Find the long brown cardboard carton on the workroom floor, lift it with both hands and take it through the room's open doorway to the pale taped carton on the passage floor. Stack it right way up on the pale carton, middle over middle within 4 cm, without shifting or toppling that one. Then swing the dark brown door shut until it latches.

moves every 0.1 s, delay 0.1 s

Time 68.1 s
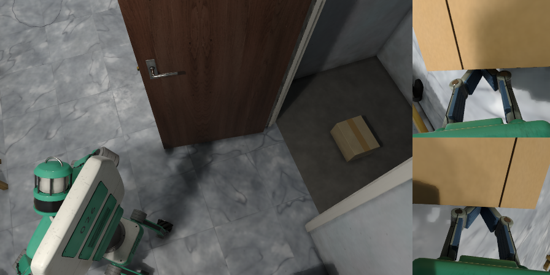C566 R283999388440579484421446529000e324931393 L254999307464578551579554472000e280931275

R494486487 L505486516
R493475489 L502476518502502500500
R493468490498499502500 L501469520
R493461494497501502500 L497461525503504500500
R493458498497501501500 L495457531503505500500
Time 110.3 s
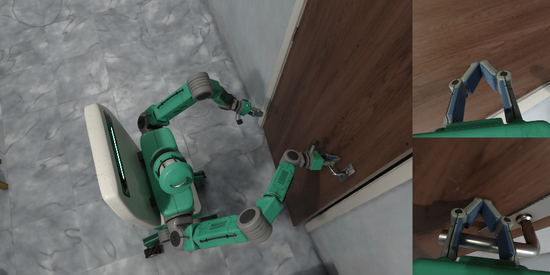C566 R645830372598518511520447418000e546801298 L576894461590541489459591505000e494797443

R521501504501496499500
R519501504501496500500
R516501504501497500500
R514500503501497499500
R512501503501497499500
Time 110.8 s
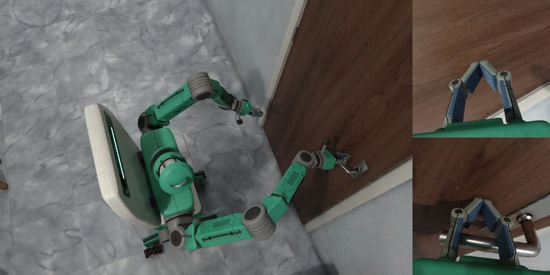C566 R655831374597518516524447419000e549805301 L576894461590541489459591505000e494797443

R511500502
R510501502501498500500
R509501502
hold
hold
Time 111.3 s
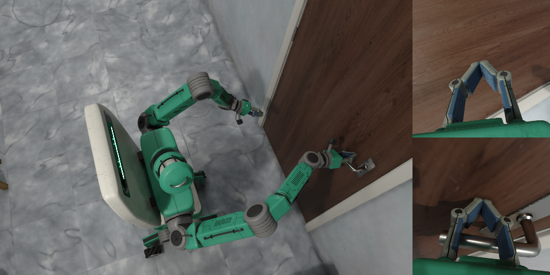C566 R661830376596518520527447420000e551809304 L576894461590541489459591505000e494797443

R503501499
hold
R503500500502499500534 L500499499500500500540
R502496501508499502500 L500499499500500500540
R502492503514499504500 L500499499500500500540
R502487503518500506500e506508496 L500499500500500500540
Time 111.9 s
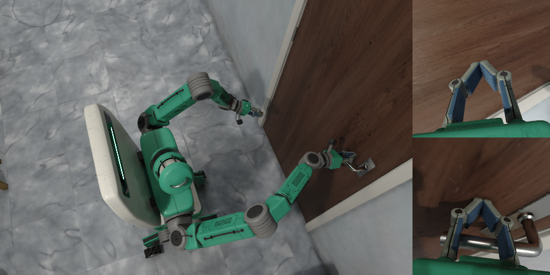C566 R661830376595519523529455415000e552809302 L576894461590541489459591505014e494797443

R502484503519500506500 L500499500500500500540
R503483501519500505500 L499499500500500500531
R503484499519500505500
R503484499519500505500
R503484499518500505500
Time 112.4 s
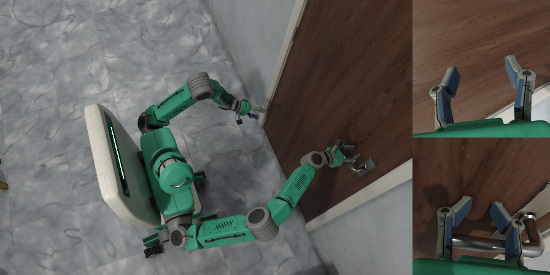C566 R661824378594521528532483407036e553810300 L576894461590541489459591505070e494797443

R502485498514500504500
R501484498508500502500
R498481498504500500500 L500498500
R492479497
R478484493
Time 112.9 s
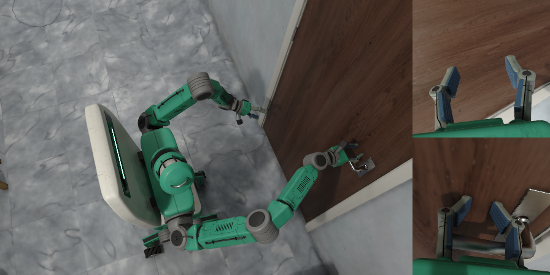C566 R660816377593520531532500405038e552809297 L576894461590541489459591505070e494797443

R464491488
R454494484e487485464
R450496483e486487463
R449497483e483488465
R449498483e482489469
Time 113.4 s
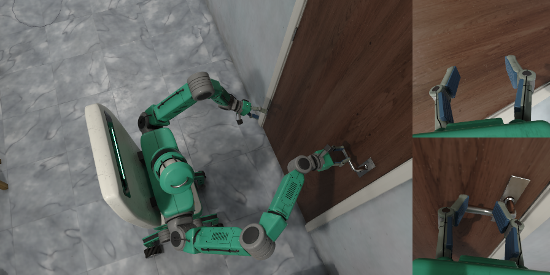C566 R638814370593520532532500405040e544800280 L576894461590541488459591505070e494797443

R458498486
R470498490
R484499495
R493499499
hold
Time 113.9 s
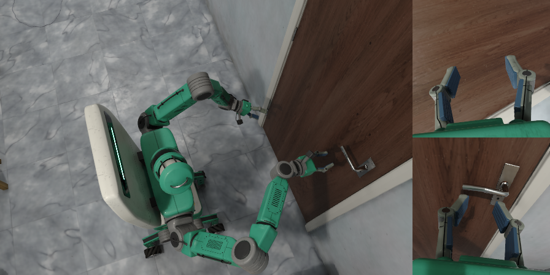C566 R625813365593520531532500405040e538798272 L576894461590541489459591505070e494797443

hold
L499499500
hold
R498498502
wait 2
R499498500
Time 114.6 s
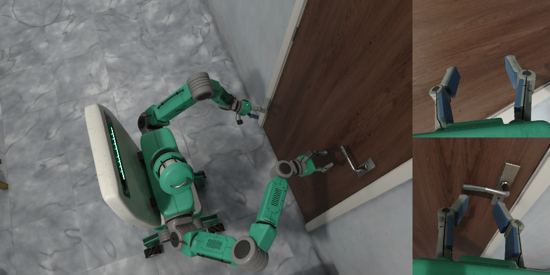C566 R625813365593520531532500405040e538797272 L576894461590541489459591505070e494797443

hold
hold
hold
hold
hold
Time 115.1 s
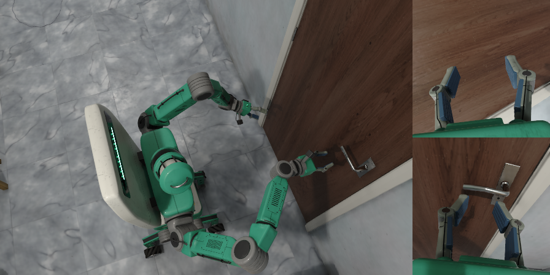C566 R625813365593520531532500405040e538797272 L576894461590541489459591505070e494797443

hold
hold
hold
hold
hold
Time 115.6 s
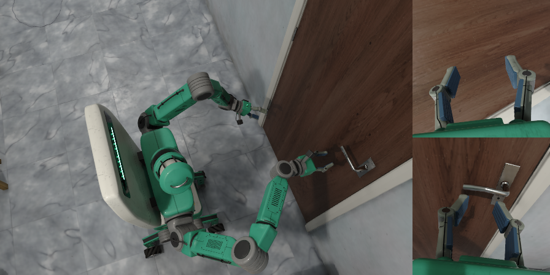C566 R625813365593520531532500405040e538797272 L576894461590541489459591505070e494797443

done
